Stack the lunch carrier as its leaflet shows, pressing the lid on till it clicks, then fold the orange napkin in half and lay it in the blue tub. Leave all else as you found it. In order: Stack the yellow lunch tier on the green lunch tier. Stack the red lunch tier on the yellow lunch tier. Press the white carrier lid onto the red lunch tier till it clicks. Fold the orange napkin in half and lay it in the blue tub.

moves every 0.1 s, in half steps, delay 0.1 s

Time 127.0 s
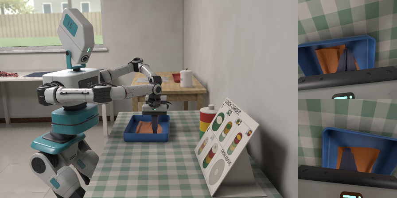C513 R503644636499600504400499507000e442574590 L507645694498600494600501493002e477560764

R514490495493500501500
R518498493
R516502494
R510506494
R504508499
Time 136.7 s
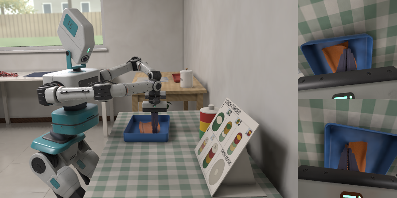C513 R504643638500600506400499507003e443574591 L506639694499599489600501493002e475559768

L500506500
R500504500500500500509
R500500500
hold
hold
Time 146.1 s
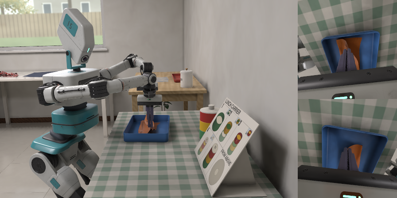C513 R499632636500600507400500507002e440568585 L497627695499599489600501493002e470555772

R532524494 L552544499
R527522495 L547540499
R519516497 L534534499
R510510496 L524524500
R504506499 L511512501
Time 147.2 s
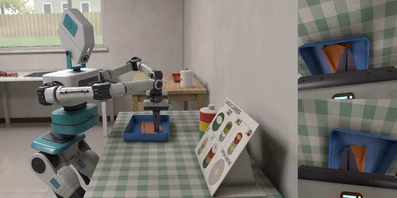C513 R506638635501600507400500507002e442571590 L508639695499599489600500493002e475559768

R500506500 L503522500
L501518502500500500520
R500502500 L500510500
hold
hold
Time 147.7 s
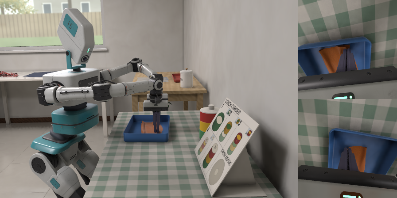C513 R506639635501600507400500507002e442572590 L509643695499599489600500493021e475560768

hold
hold
L500498500
R497506497 L500486500
R493510495 L500472500
R493514495 L497458500e493480501
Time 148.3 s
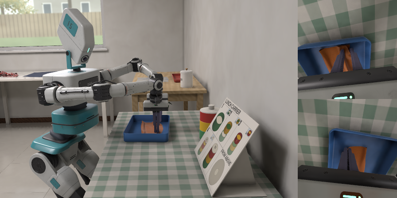C513 R506639635501600507400500507002e442572589 L509642695499599489600500493022e475560768

R495514497 L493450501
R495514497 L490448501
R496512498500500500520 L490456501
R497506500 L493474501
hold
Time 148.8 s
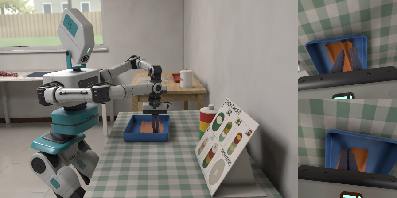C513 R504643634501600507400500507004e441574587 L507628695499599489600500493022e473555769

hold
R500500500
hold
hold
R500500506498500501515 L493520498501500502525
R496500511 L486540496504500502500
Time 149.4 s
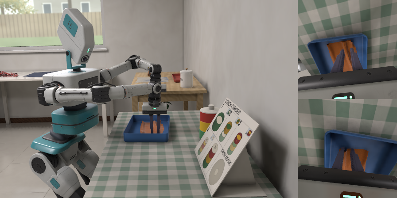C513 R504643634500600507400500507022e442574587 L506630695499599490600501493022e473556769

R496500514498500501500 L485548498504500502500
R496500514 L485548498
R495502512 L487544498
R495506510 L493538498e503504497
R497510505e500498500 L499530498e503504497
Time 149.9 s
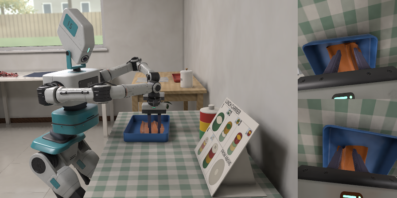C513 R503643638500600506400499507037e442574589 L503642695498600492600502493047e475559768

R498512501 L500524500e505508496
R500510500 L500518500
R500510500500500500509 L500510500500500500505
R498506501 L497508500
R497504500501500502518 L497508500498500501510
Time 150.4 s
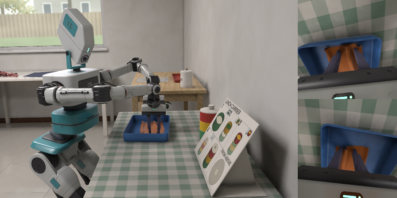C513 R502645638500600506400500507037e442574589 L503645694498600492600501493047e475560767

R494504500 L496508501
R493504501500500500527 L496508501500500503505
R490504501 L493508501
R490504501500500500508 L491508502501500502503
R490504501 L491508502
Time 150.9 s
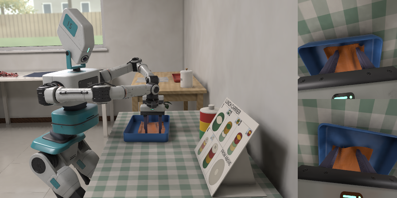C513 R500645638500600506400500507072e442574588 L502645694499600491600501493064e475560768

R490504501 L491508502
R490504501
R492504499
R494504500
hold
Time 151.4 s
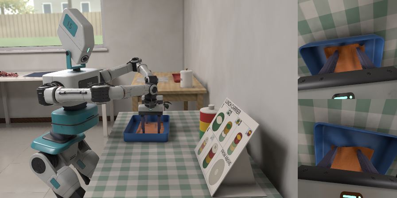C513 R498645638500600506400500507072e441574586 L501645694499600491600500493064e475560768

hold
R500496500
R502488499500500500510
R507486499
R511490498
R508496501
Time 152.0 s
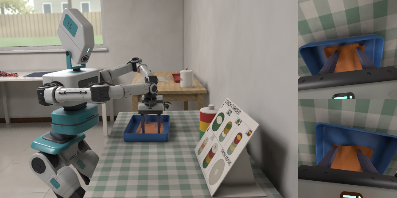C513 R499643638500600506400500507082e441573586 L501645694499600491600500493064e475560768

R504504502
R501510502
R500512500
R500512500
R502510499
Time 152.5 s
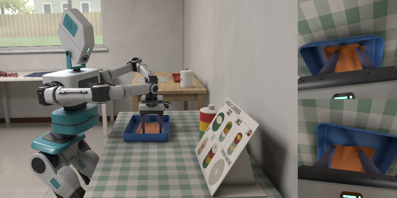C513 R499645638500600506400500507082e441574587 L501645694499600491600500493064e475560768

R502506499
R500504500498500501494
R497504500
R494504500500500500490
R492504499500500500493
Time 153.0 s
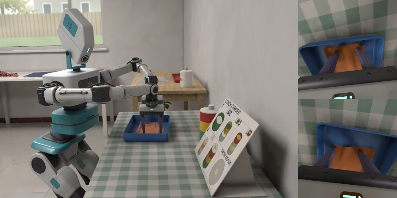C513 R499645638500600506400499507072e441574587 L501645694499600491600500493064e475560768

R492504499500500500490
R493504501
R493504501501500502493
R490504501
R492504499
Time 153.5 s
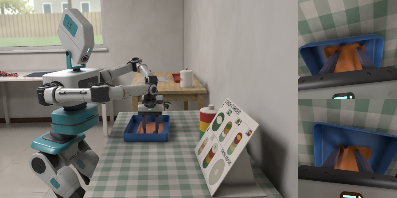C513 R497645638500600506400499507055e441574585 L501645694499600491600500493064e475560768

hold
R498504501
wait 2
R500498500
R497494500500500500490
R493492501500500500490
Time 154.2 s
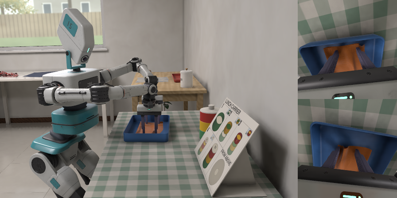C513 R496645639499600506400499507055e440573584 L501645694499600491600500493064e475560768

R490496501500500500488
hold
R500502500
R500508500
R500512500
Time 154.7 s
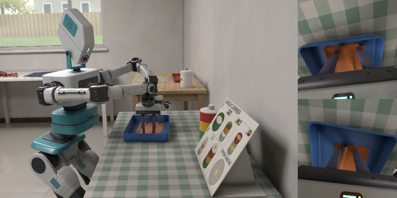C513 R495644639500600506400499507043e440573583 L501645694499600491600500493064e475560768

R500510500
R500506500500500500507
R497506500
R494506500500500500514
R493506501
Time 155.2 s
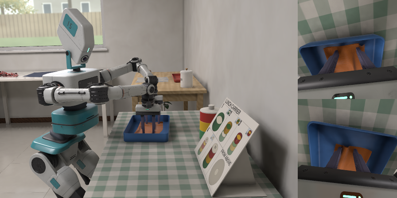C513 R494645639500600506400500507050e440573583 L501645694499600491600500493064e475560768

R493506501498500501507
R490506501
R491504502501500502500
hold
hold
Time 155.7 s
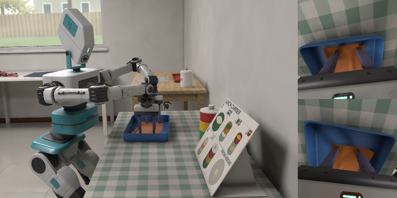C513 R492645639500600506400499507064e439573582 L501645694499600491600500493064e475560768

R498496501 L497498503
R498484501 L497486503
R500462500 L498464501
R499444498 L499442498
R496426501 L496424498
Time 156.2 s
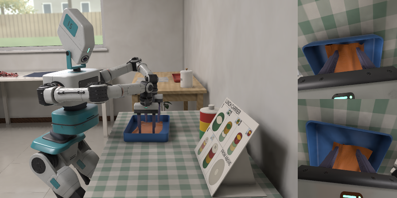C513 R492640639499600506400499507064e439570582 L500640695498600491600501493064e474558769

R491412502 L491412502e484468506
R481402503 L481404503e481464506
R470402502 L471402504e480466507
R459408504 L459408504e478470508
R449414505 L449414505e478474511
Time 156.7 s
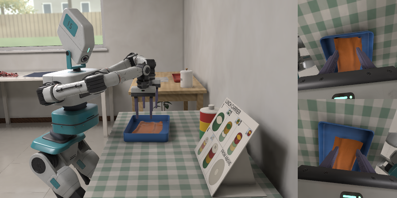C513 R488617639500600507400499507064e436559581 L497617695498600491600501493064e470551771

R444426506 L444428506e478476511
R444440506 L444440506
R454456505 L453456504
R466470503 L466470503
R481486503 L483486502
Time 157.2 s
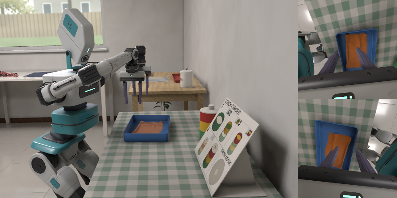C513 R473598641500600506400500507064e430548578 L481598697499600491600501493064e463544774

L496496501
hold
hold
hold
hold
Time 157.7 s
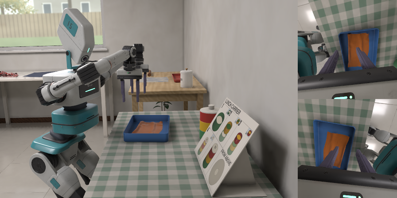C513 R472596641499600506400499507064e430548578 L480597697498600492600501493064e463544774

hold
hold
hold
hold
hold
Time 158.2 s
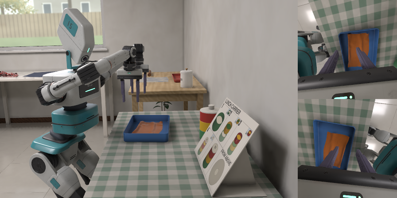C513 R472597641499600506400499507064e430548578 L480597697498600492600501493064e463544774

hold
hold
hold
hold
hold
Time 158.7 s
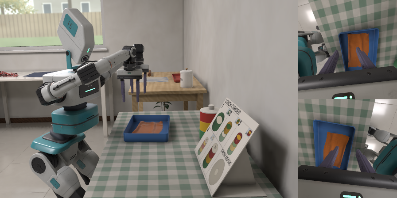C513 R472597641499600506400499507064e430548578 L480597697498600492600501493064e463544774

done
